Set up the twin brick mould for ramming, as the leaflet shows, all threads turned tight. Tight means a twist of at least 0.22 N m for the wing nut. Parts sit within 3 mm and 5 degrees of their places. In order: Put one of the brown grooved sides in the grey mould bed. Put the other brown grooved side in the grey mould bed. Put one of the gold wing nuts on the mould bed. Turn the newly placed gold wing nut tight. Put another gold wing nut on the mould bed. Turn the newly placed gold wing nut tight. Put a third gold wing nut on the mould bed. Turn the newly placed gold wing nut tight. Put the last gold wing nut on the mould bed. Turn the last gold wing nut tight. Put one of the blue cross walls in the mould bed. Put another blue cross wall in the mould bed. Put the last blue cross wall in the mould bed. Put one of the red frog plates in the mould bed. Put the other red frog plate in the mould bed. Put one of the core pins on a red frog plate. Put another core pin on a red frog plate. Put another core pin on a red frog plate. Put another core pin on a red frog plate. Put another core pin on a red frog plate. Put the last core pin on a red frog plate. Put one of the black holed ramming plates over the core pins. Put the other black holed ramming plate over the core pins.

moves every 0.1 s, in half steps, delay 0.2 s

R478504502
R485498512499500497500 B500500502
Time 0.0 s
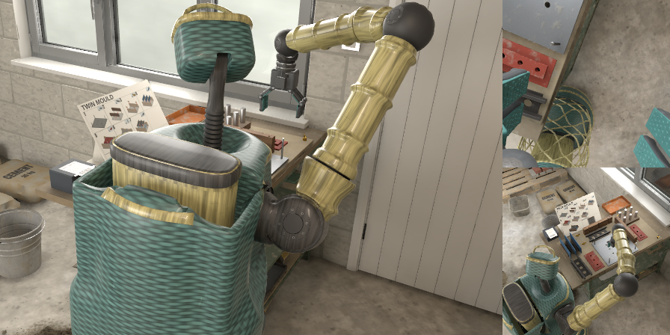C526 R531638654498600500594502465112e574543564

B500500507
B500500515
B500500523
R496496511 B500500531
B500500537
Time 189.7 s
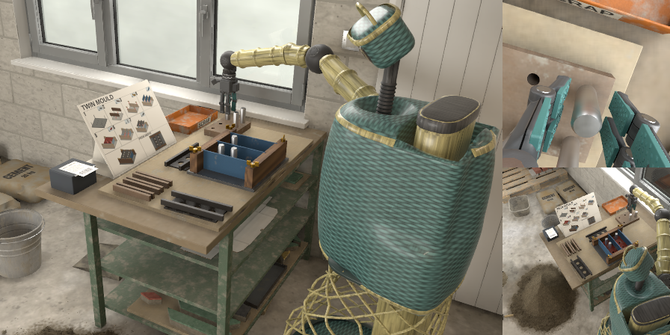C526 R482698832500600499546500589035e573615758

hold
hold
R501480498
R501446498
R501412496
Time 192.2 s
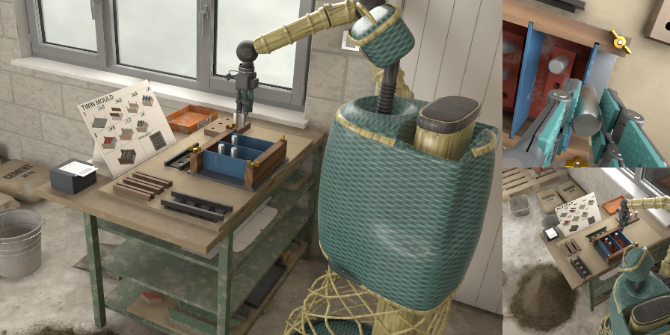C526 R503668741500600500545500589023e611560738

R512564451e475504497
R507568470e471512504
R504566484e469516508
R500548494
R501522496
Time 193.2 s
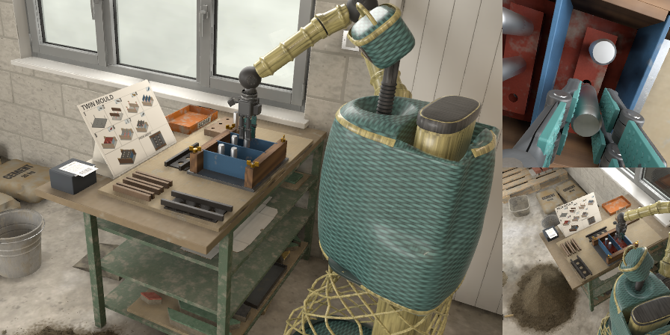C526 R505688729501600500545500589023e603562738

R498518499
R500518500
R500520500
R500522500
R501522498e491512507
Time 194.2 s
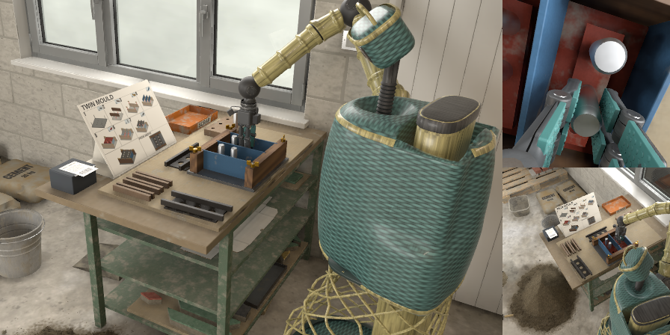C526 R505698729501600500545500589023e598566740

hold
hold
R501500498
R500494500
R500464504
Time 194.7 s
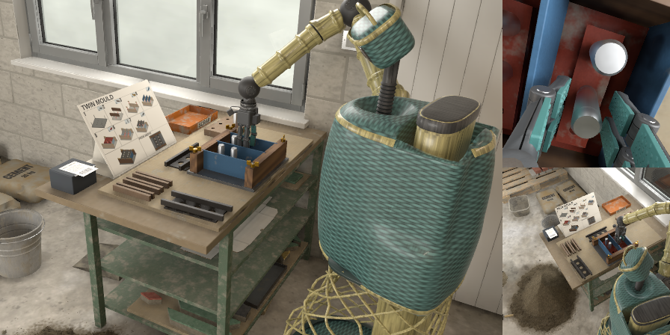C526 R505698729501600500545500589045e598566740

R500432513
R499424538e545490506
R496436569e542506518
R494466596e528522528
R492488608e516532532
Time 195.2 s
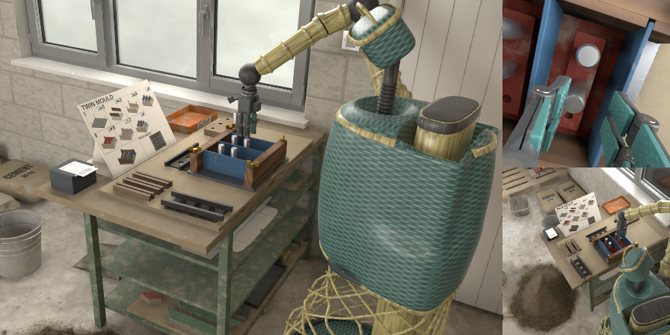C526 R505683737500600500545500589045e607563740

R491498612e507536533
R492502612e502536530
R492502612e498534527
R492502612e495536526
R491500612e491538524
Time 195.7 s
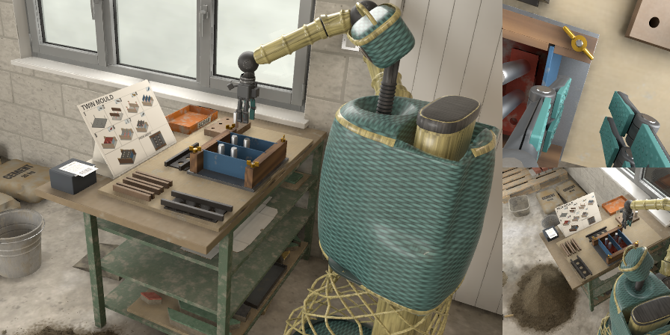C526 R503682767501600499545501589045e609573749

R491500612e487538523
R491500610e482538521
R491500610e477540521
R491502612e472544519
R491502612e468546518
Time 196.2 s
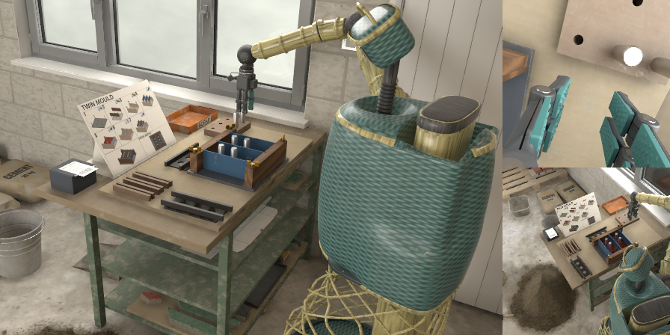C526 R501681798501600498545501589045e605584755

R492502603
R493500589
R496500552
hold
R498498499
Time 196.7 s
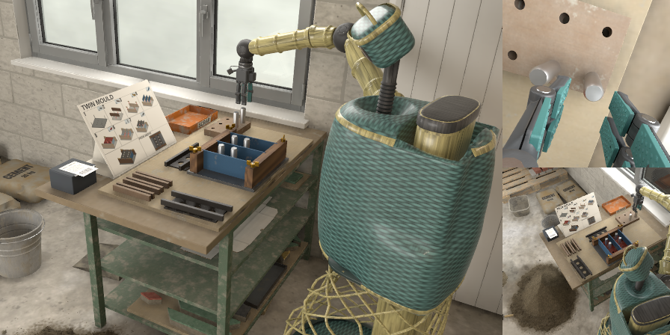C526 R500682823501600498545501589045e597595759

hold
R498506499
R498536499
R498566499502500501500
R496576499e493532512
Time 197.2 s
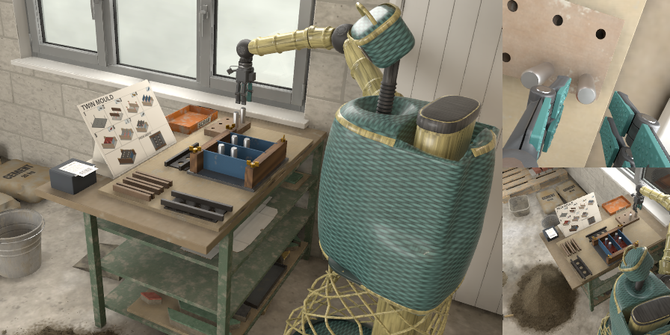C526 R500687823501600499545500589045e596596759

R497562497
R499534497
hold
hold
R501498498500502500460
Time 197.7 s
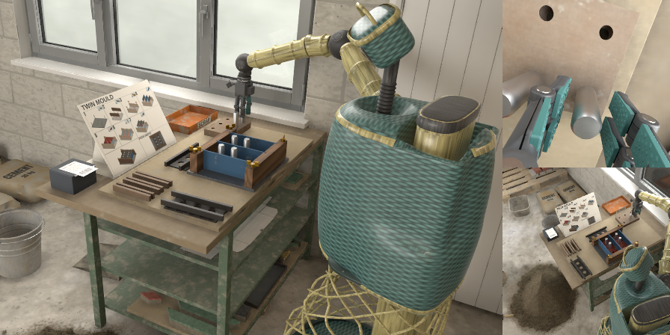C526 R499698823500600500545500589045e595601761

R501500498500502500460
R501498498500500500460
hold
R500492500
R500464500
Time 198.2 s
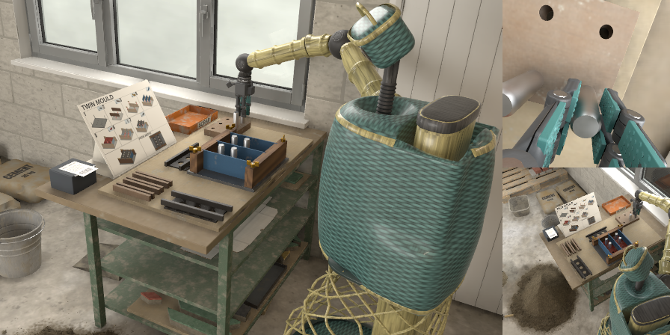C526 R500698823500600500545500589024e595601761

R499428497
R498402493e512462485
R502396484e516458485
R506406466e526450482
R510418444e535444481
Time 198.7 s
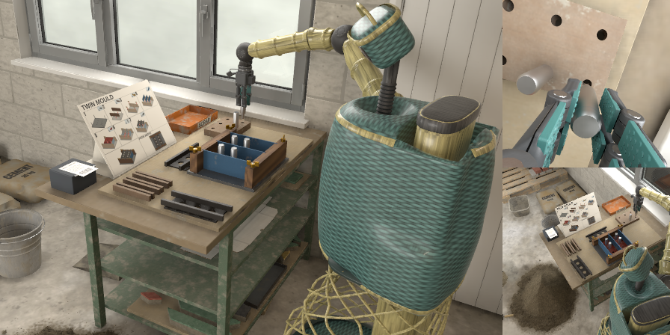C526 R500680821500600500545500589024e598593758

R515440420e544444480
R519462403e548446479
R522484395e547454481
R521492392498498499500e544458480
R521498392e539462480
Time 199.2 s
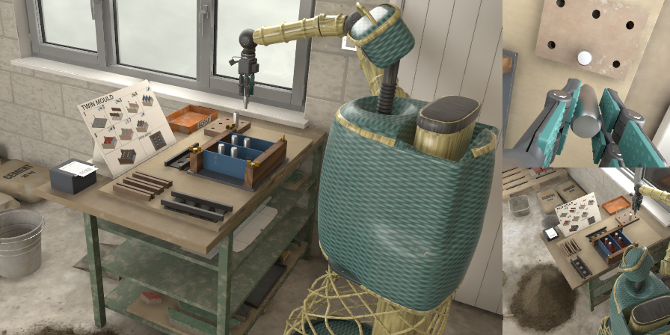C526 R504667800500600501545500589024e610579753

R521498391e535464479
R521498391e532464478
R521498391e527466478
R521496391e524468477
R521498391e520468475
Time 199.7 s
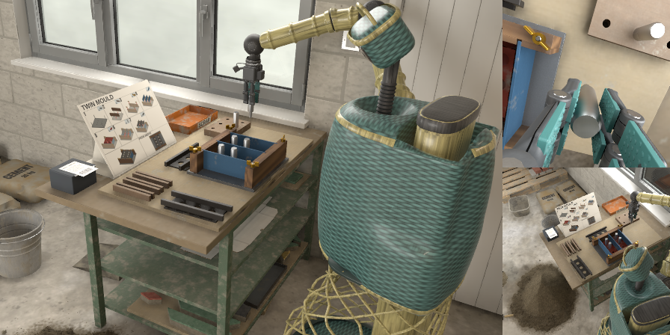C526 R509667771500600500545500589024e619568747

R521498391e516468474
R519498390e512470473
R518502394e506472472
R519510398e501474475
R518526411e492480480
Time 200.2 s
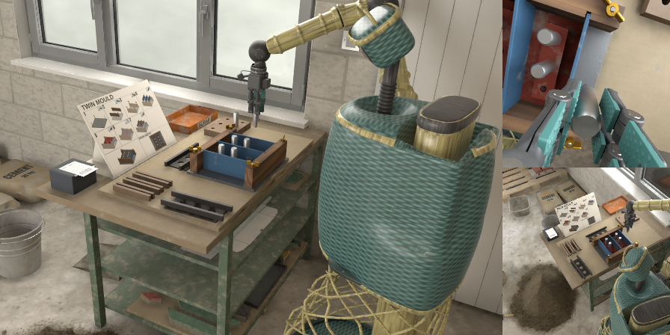C526 R514667742500600501545499590024e623560739

R515542425e481490487
R510556444e472500496
R507566464e465506502
R505566481e464512506
R502560490e467514509
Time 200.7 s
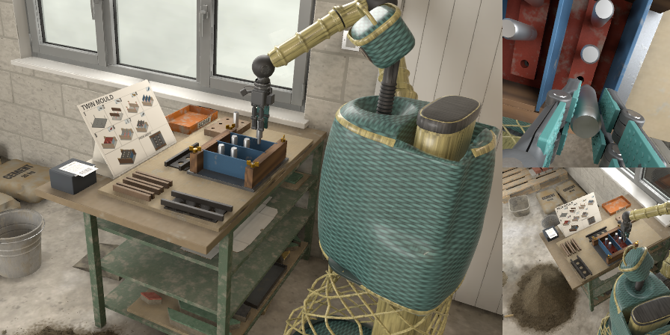C526 R517680724500600500545500590024e617557736

R500534496
R501510498
hold
hold
R498504499
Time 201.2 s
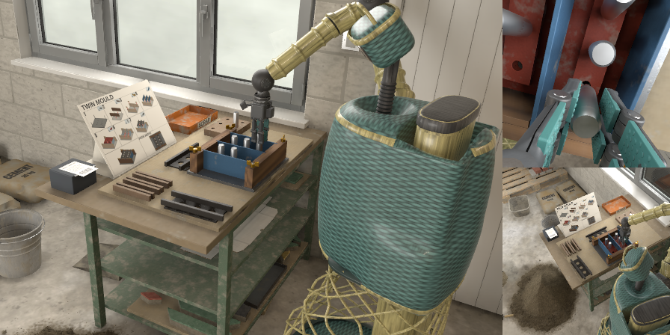C526 R518688723500600500545500590024e613559737

R498514499499500502500
R498518499
R500518500
R500520500
R501522498
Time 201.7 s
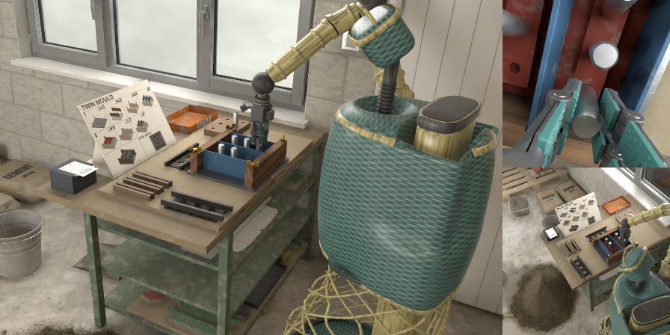C526 R517692723499600500545501589024e611560738

R501522498
R501518498e490510505
R501510498
hold
R500498500
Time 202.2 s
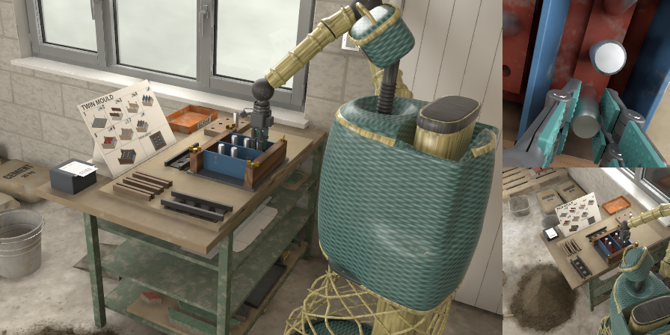C526 R518698723499600500545500590024e607562739

hold
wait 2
R501498498500500500520
hold
hold
R500500500
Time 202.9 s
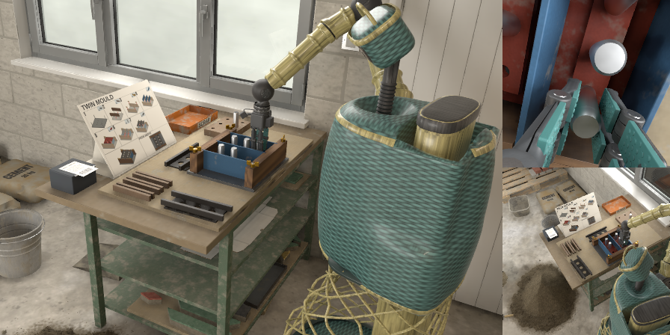C526 R518698723499600500545501590027e607562739

hold
hold
R499482502
R498450506
R492430521e541488498
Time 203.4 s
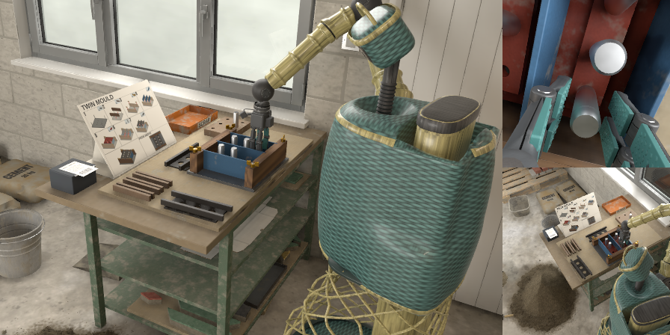C526 R518696723500600500545501590044e608561739

R483428545e540500508
R476448570e524512515
R470474591e506524524
R468492599e494532528
R467500601e486534527
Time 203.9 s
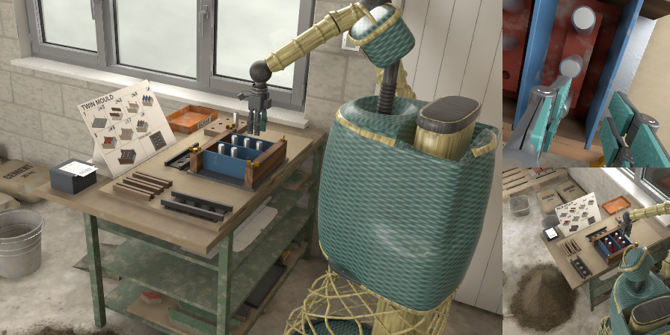C526 R513682738499600499545501590044e616563741

R467500601e482534525
R467500601503500499500e478534524
R468500599e475534523
R468502599e473534522
R467500601e469536520
